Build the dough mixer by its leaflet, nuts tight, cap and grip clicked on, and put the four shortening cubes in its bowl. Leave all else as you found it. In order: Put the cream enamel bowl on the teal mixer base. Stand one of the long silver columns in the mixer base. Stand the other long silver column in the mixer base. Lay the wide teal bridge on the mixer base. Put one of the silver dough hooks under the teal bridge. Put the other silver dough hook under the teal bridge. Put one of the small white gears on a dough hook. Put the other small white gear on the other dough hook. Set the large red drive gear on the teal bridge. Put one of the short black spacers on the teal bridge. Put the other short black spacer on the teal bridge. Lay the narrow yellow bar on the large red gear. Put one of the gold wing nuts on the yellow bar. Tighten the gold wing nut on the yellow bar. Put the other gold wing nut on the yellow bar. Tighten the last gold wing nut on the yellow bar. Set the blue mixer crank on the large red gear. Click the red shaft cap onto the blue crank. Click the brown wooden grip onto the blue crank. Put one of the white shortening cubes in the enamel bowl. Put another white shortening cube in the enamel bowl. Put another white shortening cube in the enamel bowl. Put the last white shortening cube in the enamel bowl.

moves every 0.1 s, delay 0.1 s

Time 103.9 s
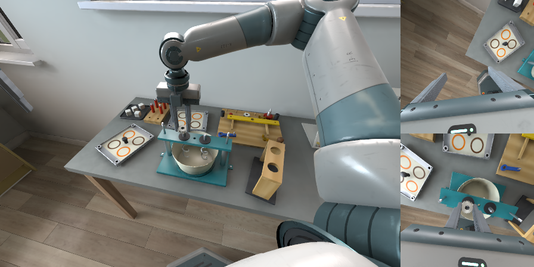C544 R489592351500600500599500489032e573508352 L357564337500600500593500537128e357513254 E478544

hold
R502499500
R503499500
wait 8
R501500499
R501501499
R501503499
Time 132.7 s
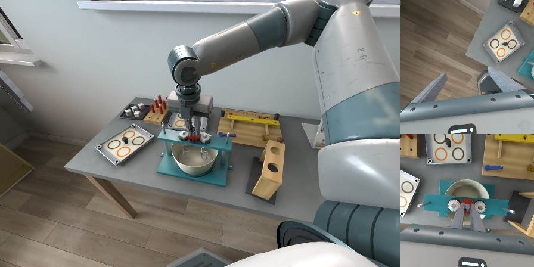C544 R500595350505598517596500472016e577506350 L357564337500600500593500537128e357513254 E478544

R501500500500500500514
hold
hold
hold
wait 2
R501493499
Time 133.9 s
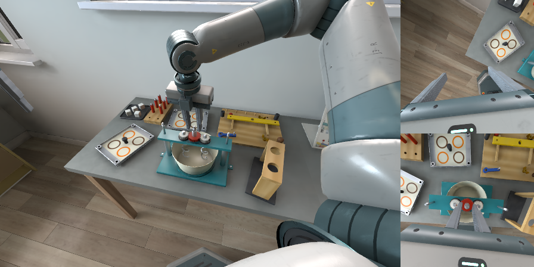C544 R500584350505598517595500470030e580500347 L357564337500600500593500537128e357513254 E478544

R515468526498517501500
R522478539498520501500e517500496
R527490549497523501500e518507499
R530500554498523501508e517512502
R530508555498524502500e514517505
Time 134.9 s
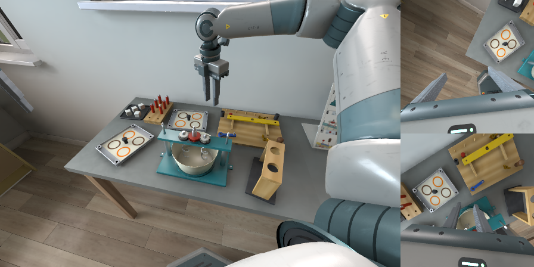C544 R520584388508600505559499419038e591508347 L357564337500600500593500537128e357513253 E478544

R526530550500524502500
R525531550500524503500
R525531549500524503500
R525532549500523503500
R524534549500523503500
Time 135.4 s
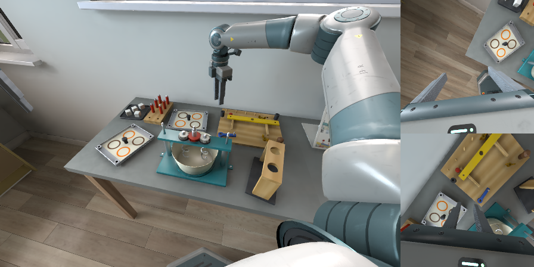C544 R530597410505600501528499404038e590519352 L357564337500600500593500537128e357513253 E478544

R523536547501524503500
R521540544501524503500e480530513
R519543539501523502500
R513544530501520502500
R508542519502517502500
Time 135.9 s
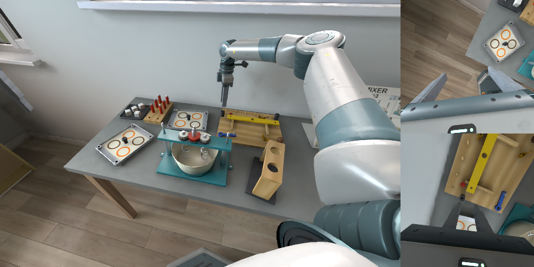C544 R539614427501600499495499400038e583531356 L357564337500600500593500537128e357513253 E478544

R504534509
R501524503
R500512500501502500500
R500505499
hold
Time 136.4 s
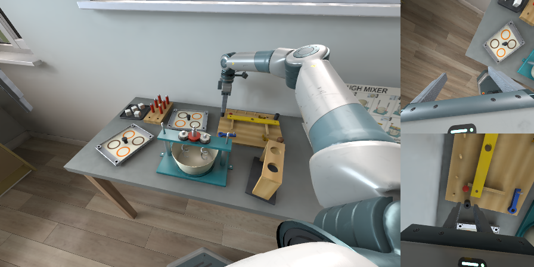C544 R540624430500600500485500401038e582537358 L357564337500600500593500537128e357513253 E478544

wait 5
R499498498
hold
hold
hold
hold
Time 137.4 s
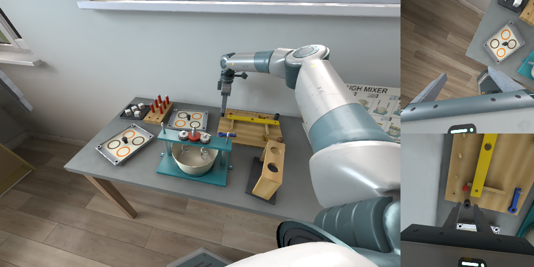C544 R540624430500600500485500401038e583537358 L357564337500600500593500537128e357513253 E478544

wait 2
R501504499500503500500
R501510499500507500500
R501518499500511500500
R500522499500513500500
R500520499500511500500
R500514499500508500500
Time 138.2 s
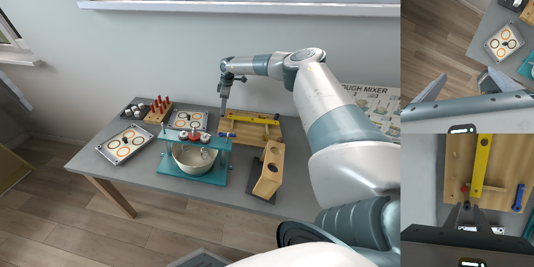C544 R540630430500600500473500404038e581540358 L357564337500600500593500537128e357513253 E478544

R501508499
hold
hold
hold
R500499499500500500473
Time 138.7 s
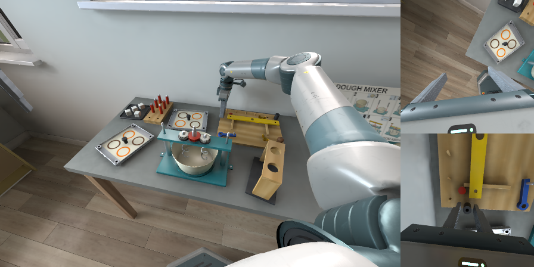C544 R540633430500600500468500405038e581542358 L357564337500600500593500537128e357513253 E478544

hold
hold
hold
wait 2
R501492499
R500484498501499501500
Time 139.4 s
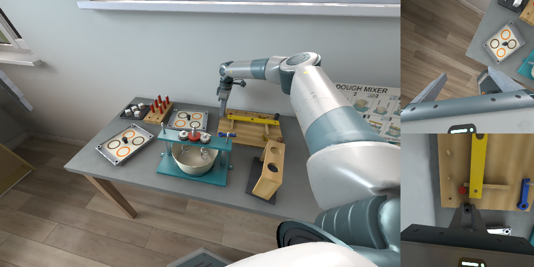C544 R540633430500600500468500405022e581542358 L357564337500600500593500537128e357513253 E478544

R499470496501495501500
R495459493500490500500
R488452485500485500500e500472497
R480451477499481499500
R474453469500478500500
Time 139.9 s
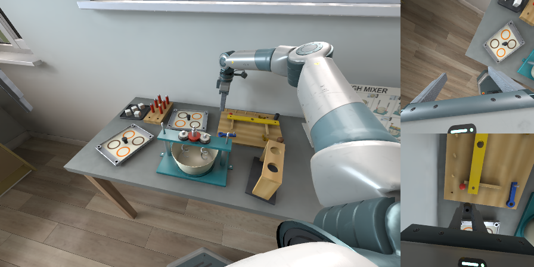C544 R536618426500600501483501402022e584532356 L357564337500600500593500537128e357513253 E478544

R469457465500476500500
R467460463500476500500
R466462461499476500500
R465463460499476500500
R464464460499476500500
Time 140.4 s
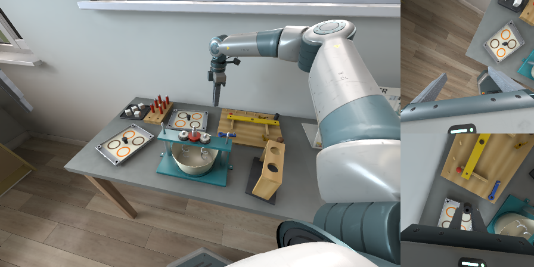C544 R522601412500600501517501401022e585521354 L357564337500600500593500537128e357513253 E478544

R464464460499476500500
R464464460499476500500e485479496
R464465460499476500500e483478496
R464465460500476500500
R464467459500476500500
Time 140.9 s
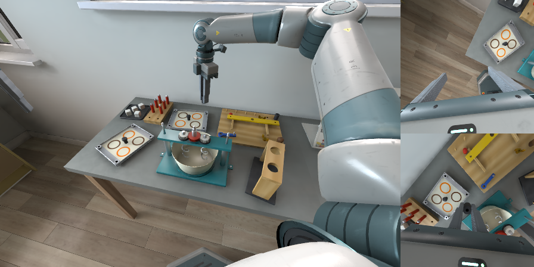C544 R507587396500600501550500413022e581512352 L357564337500600500593500537128e357513253 E478544

R463468458500476500500
R463471458499476500500
R462473457499476500500
R461477456499476500500e471486497
R460480455500476500500e469486497
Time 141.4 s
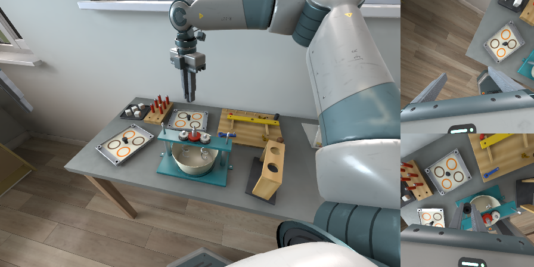C544 R491575378500600500577500436022e572505350 L357564337500600500593500537128e357513253 E478544

R459486454500476500500e467489497
R459492454500476501500e466493499
R461503456500477500500
R465513461500479500500
R475524471499482500500
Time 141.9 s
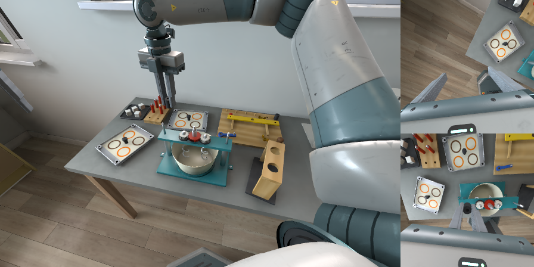C544 R474573360501600501594500465022e559502350 L357564337500600500593500537128e357513254 E478544

R484530482499485501500
R494528491499490501500
R499521496
R501512498
hold
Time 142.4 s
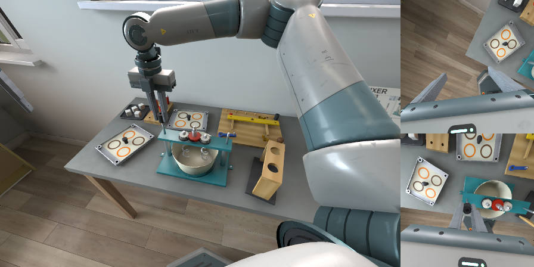C544 R470583356500600500598500479022e555507352 L357564337500600500593500537128e357513253 E478544

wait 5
R502499500
hold
hold
hold
hold
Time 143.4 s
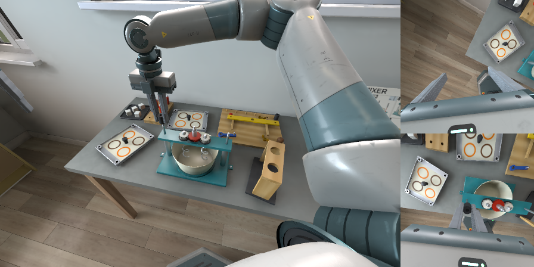C544 R470584356500600500598500479022e555508352 L357564337500600500593500537128e357513253 E478544

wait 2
R501500500
R501501500
R501503500
R501505500
R501506499
R502506499
R502506499
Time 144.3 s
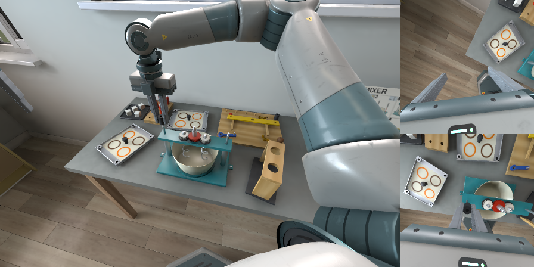C544 R470586356500600500598500479022e555509353 L357564337500600500593500537128e357513253 E478544

R502506499e498501500
R501506499e497502500
R501506499
R501506499
R501505500
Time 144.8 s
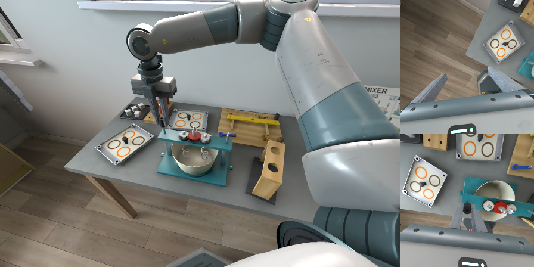C544 R470588356500600500598500479022e554509353 L357564337500600500593500537128e357513254 E478544

hold
R501499500
hold
hold
R502499499
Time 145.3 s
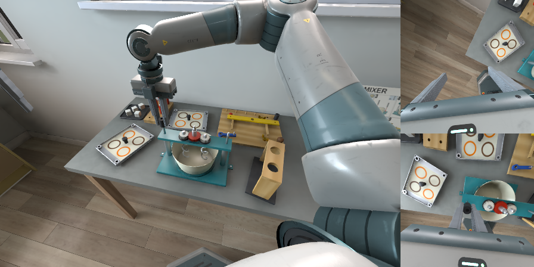C544 R470589356500600500598500479022e554509353 L357564337500600500593500537128e357513254 E478544

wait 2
R501499499
hold
R501500498
R501500498
R501500498
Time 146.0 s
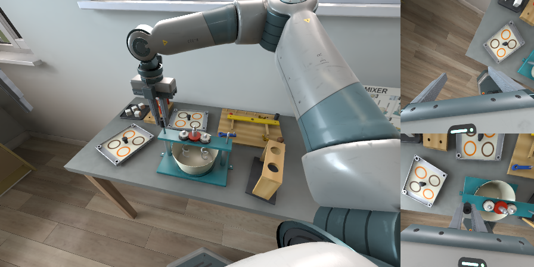C544 R470589356500600500598500478022e554509353 L357564337500600500593500537128e357513253 E478544

R501501498
R501502498
hold
hold
hold
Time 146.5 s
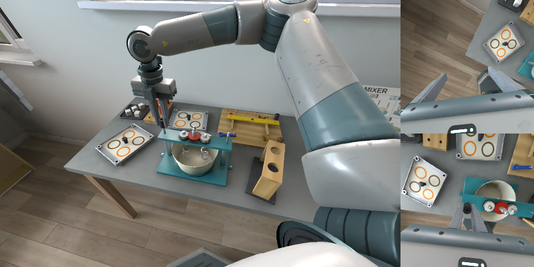C544 R470589356500600501598500478022e554509353 L357564337500600500593500537128e357513253 E478544

R501505498
R501512498
R501520498
R501525499
R501523499
